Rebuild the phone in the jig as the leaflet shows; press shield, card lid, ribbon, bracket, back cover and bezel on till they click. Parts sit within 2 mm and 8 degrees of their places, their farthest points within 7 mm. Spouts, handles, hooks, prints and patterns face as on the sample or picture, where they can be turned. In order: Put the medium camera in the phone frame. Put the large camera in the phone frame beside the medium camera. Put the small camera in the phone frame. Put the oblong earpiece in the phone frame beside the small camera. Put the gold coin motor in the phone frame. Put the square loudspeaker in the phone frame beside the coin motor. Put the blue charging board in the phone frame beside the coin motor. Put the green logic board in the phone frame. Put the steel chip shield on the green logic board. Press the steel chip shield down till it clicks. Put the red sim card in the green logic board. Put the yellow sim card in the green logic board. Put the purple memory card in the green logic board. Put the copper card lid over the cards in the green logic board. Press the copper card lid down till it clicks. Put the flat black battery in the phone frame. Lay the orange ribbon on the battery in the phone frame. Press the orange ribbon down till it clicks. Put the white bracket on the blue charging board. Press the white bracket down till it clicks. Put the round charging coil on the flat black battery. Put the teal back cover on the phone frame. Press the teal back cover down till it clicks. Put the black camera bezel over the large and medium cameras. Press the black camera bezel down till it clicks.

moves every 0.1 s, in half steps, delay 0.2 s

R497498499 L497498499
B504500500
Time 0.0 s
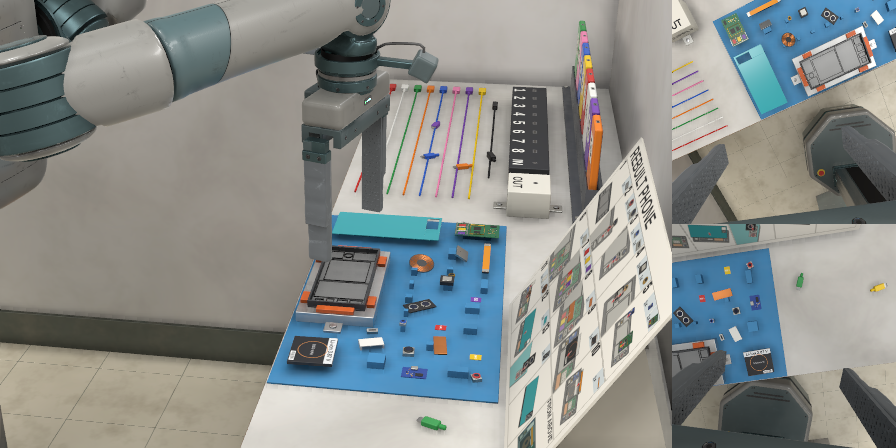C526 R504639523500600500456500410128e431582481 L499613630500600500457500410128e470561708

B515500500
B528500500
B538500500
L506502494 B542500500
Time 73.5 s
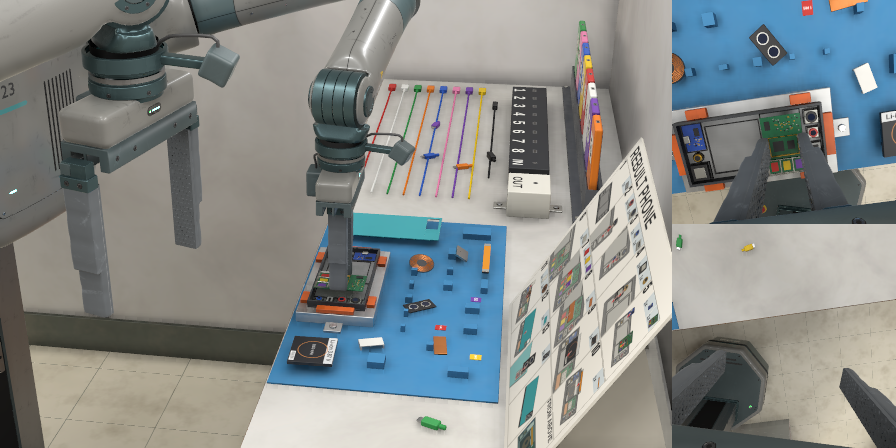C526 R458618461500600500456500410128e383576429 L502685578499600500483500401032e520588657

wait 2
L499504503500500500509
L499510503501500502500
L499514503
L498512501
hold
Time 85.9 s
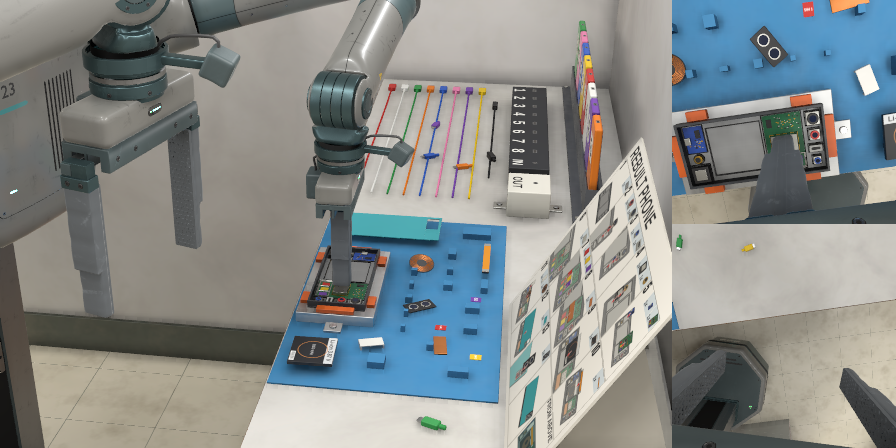C526 R458618461500600500456500410128e383576429 L502686578500600500483500401000e520588655

L499514503
L498514501
L499518503
L499522503
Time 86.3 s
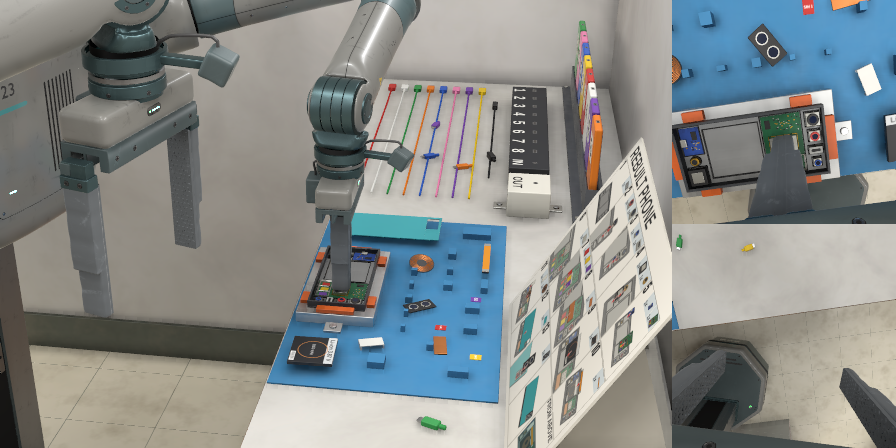C526 R458618461500600500456500410128e383576429 L502687578501600500483500401000e521589655

L499524503
L499526503
hold
hold
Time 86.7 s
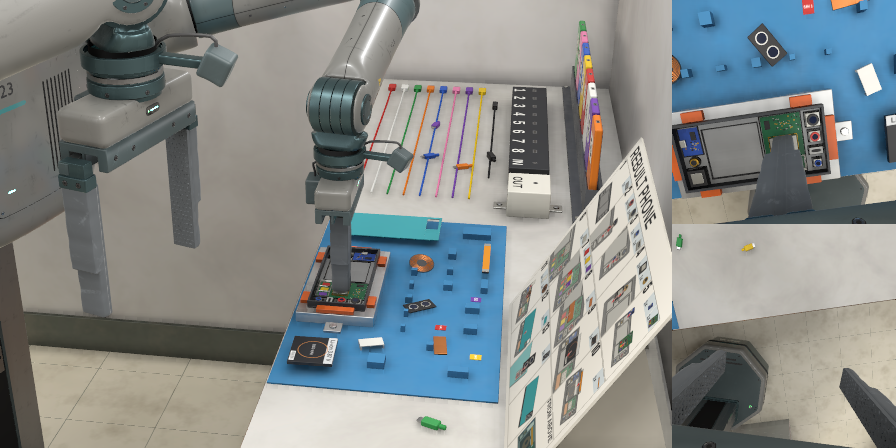C526 R457618461500600500456500410128e383576429 L502687578501600500483500401000e521590655

hold
L498518504
L498510504
L498504504
L499498503
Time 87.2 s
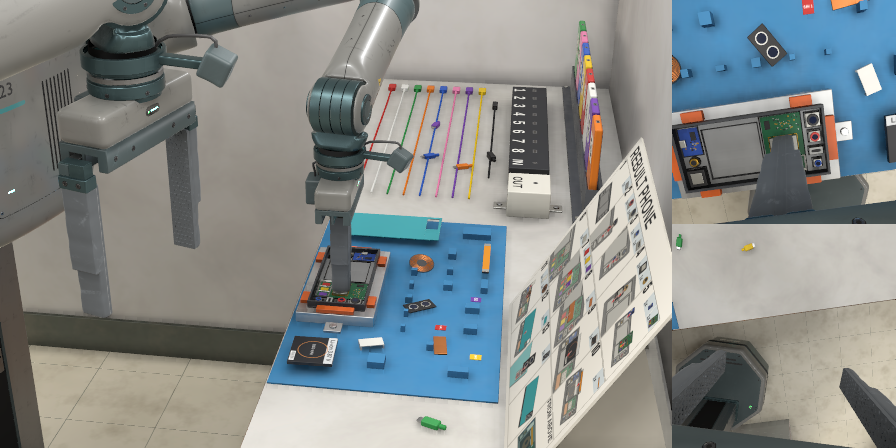C526 R457618461500600500456500410128e383576429 L502687578501600500483500401000e521590655

L503490501500506500500
L511484495500516500500
L527480482500538500500
L543482471500560500500e502492482
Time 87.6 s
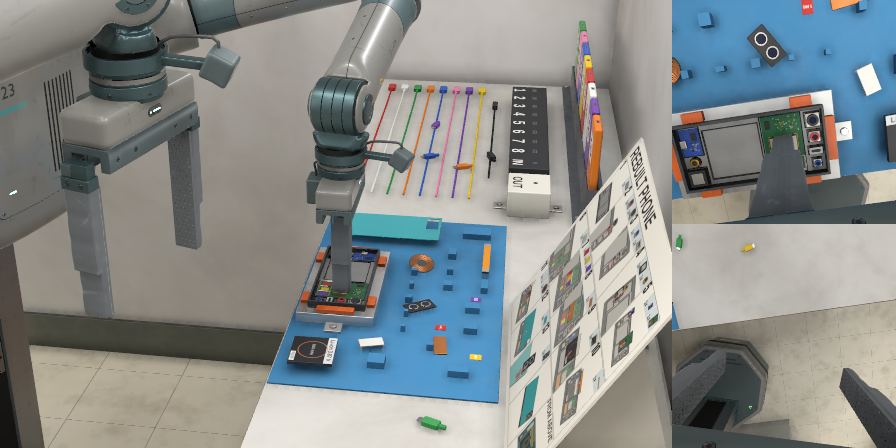C526 R458618461500600500456500410128e383576429 L503687578500600501481501402000e520589655

L558488462500580500500e505498475
L567492456498590501500e506506470
L570496454500596500500e507510464
L573498454499598498500e508516461
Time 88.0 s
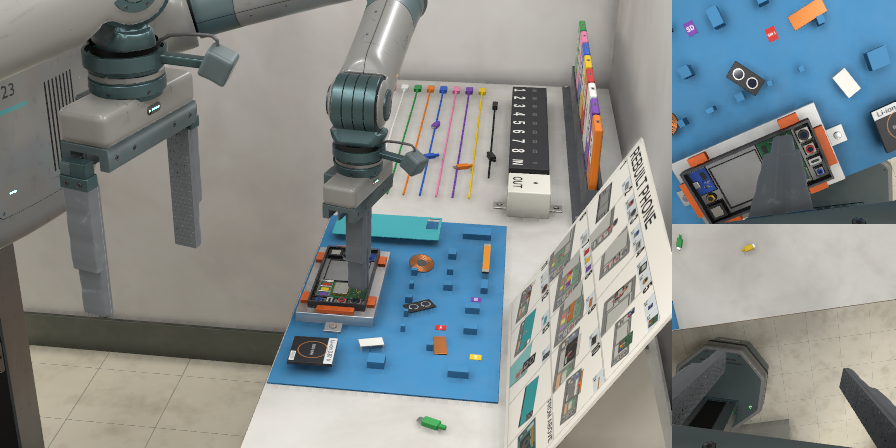C526 R458618461500600500456500410128e383576429 L511684573500600501446500416000e521588652

L573500454499598498500e507516457
L571500455499598498500
L566508459499590498500
L555516464499578498500
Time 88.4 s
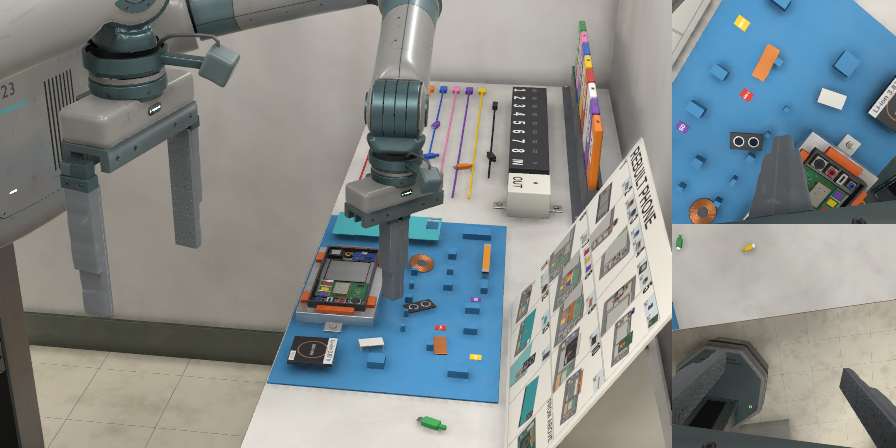C526 R458618461500600500456500410128e383576429 L522684565500600501411500454000e522591646

L540528476499554498500
L522532486499534498500
L511528495
L504520499
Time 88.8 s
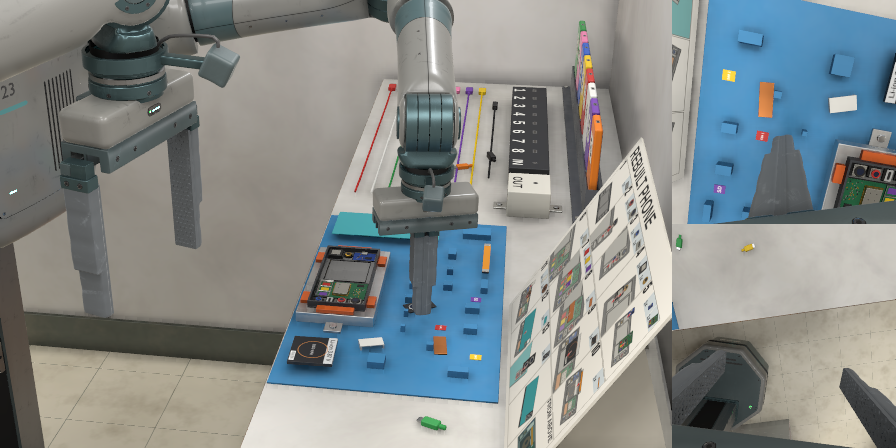C526 R458618461500600500456500410128e383576429 L530688560500600501401500488000e523595641

hold
L498504501500500500500
hold
hold
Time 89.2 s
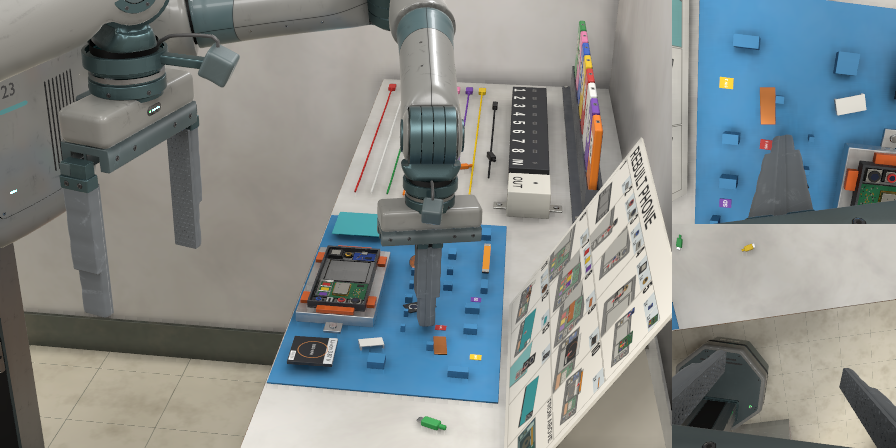C526 R458618461500600500456500410128e383576429 L530691560500600500400500491000e523597641

hold
L499504503
L499508503
L499512503
L498512504
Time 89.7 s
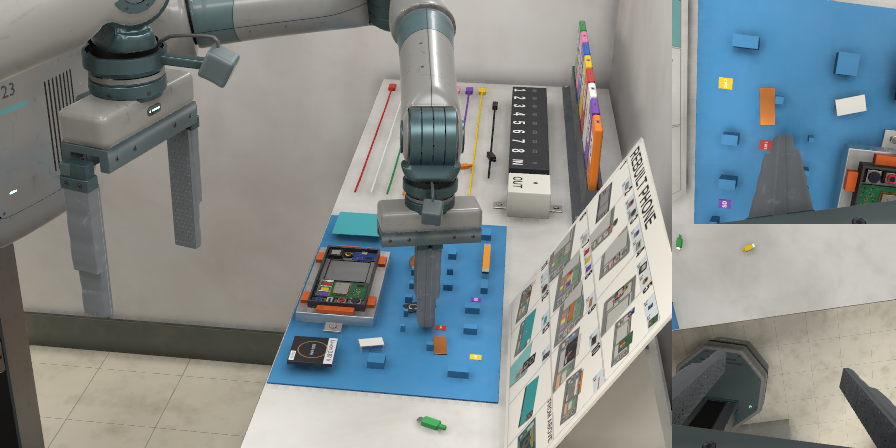C526 R458618461500600500456500410128e383576429 L530691560500600500400500491000e523597641

L497510502
L499506503
L504504502
L508500502
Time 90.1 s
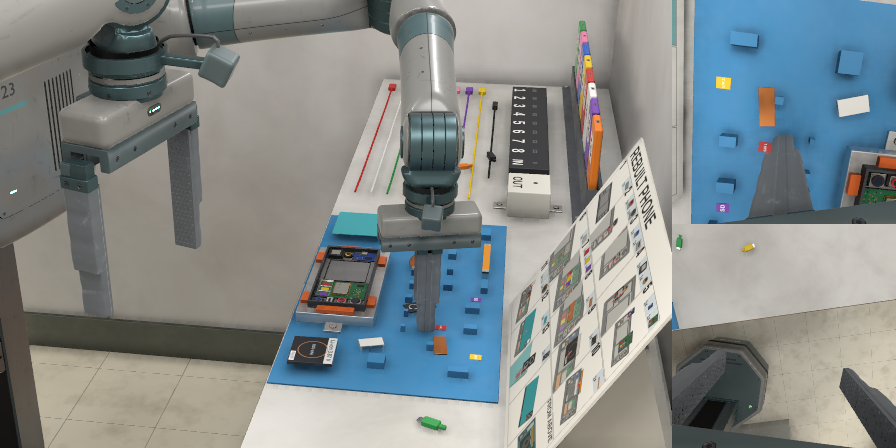C526 R458618461500600500456500410128e383576429 L530693560500600500400500490000e523598640

L514500503e500498493
L517500503500496500500
L520500501500484500500
L520500501500468500500
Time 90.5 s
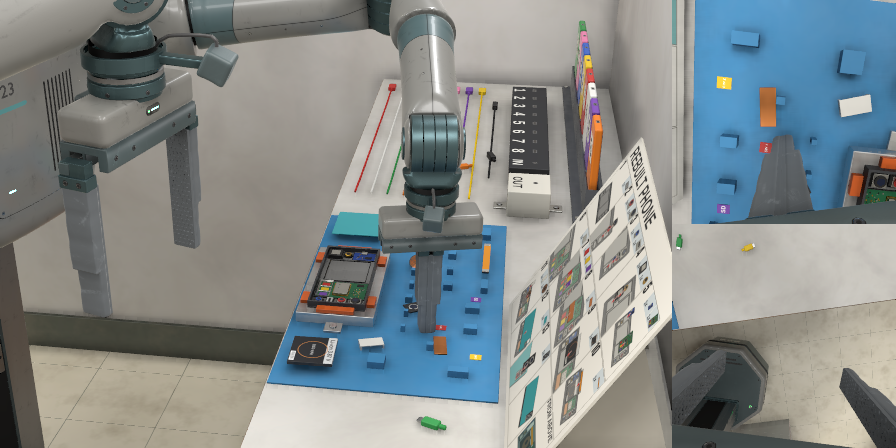C526 R458618461500600500456500410128e383576429 L531693560500600500400500490000e523598640

L520500501500460500500
L520500501500458500500
L524500503
L524500508499488498500
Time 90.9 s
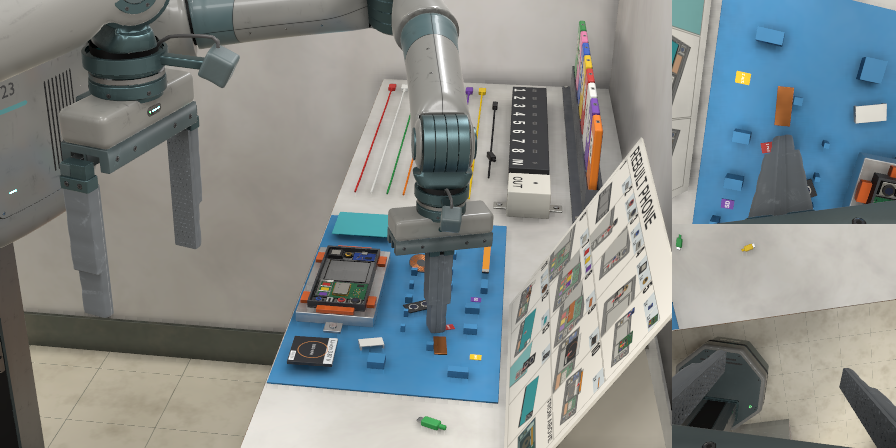C526 R458618461500600500456500410128e383576429 L535693560500600500403500475000e524598640

L522500512499514498500
L522500515501536497500
L517500515502550499500e501506504
L517500515500556500500e501506504
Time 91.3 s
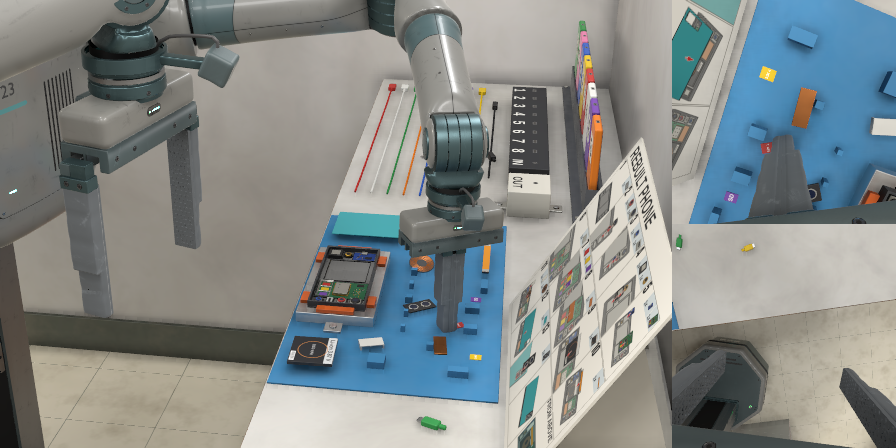C526 R458618461500600500456500410128e383576429 L538693561500600500404500470000e524599641

L517500515500558500500e501506504
L520500513500558500500e500504500
L522500507500544500500e501508494
L526500502500530500500
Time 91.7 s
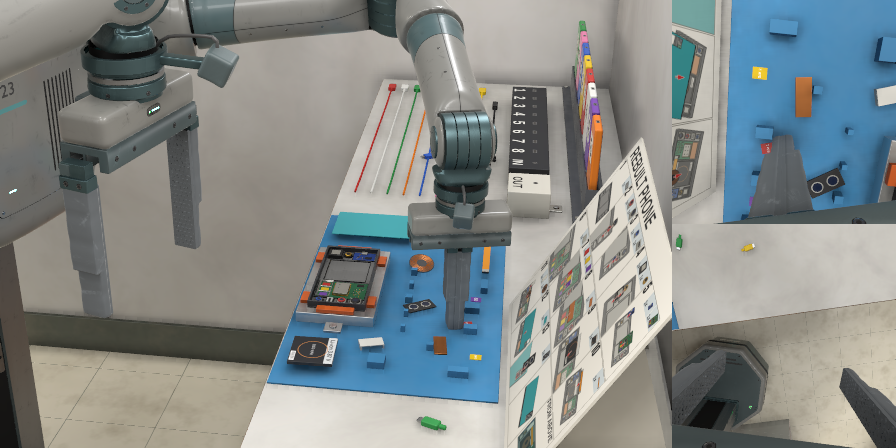C526 R458618461500600500456500410128e383576429 L541693563500600500400500500000e524599642

L529500497
L531500496
L528500496
L525500498
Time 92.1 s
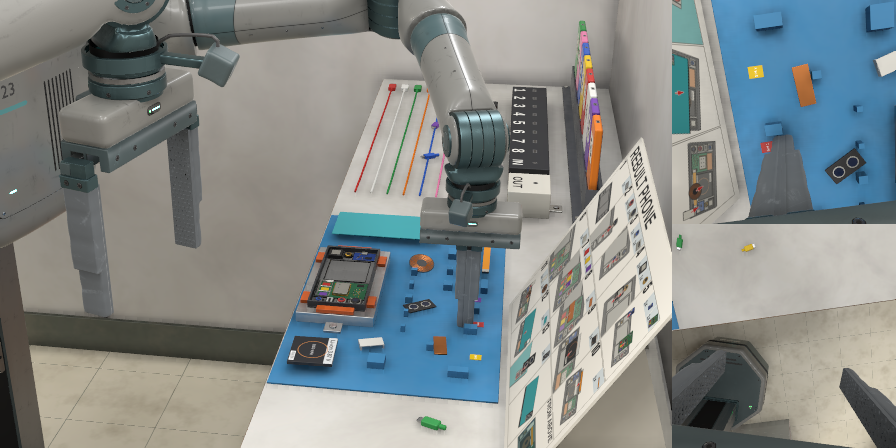C526 R458618461500600500456500410128e383576429 L545693563500600500401500516000e524600641

L521500498
L516500499
hold
hold
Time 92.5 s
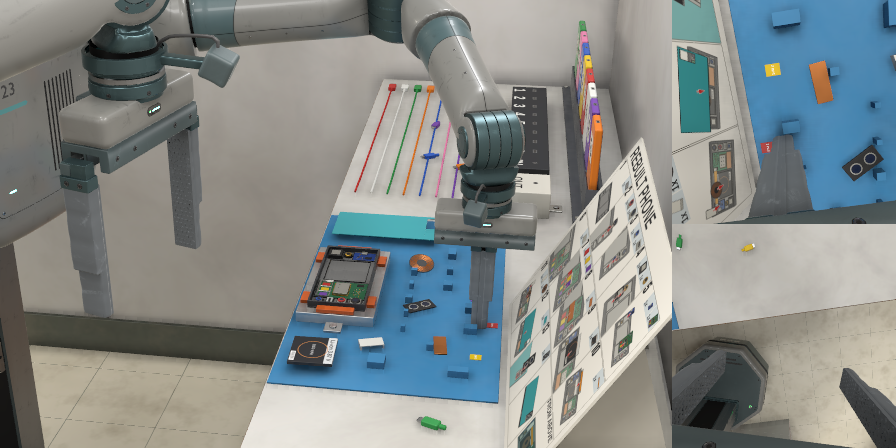C526 R458618461500600500456500410128e383576429 L549693562500600500401500517000e524601640

hold
hold
L503500501
L504500499
L506500501
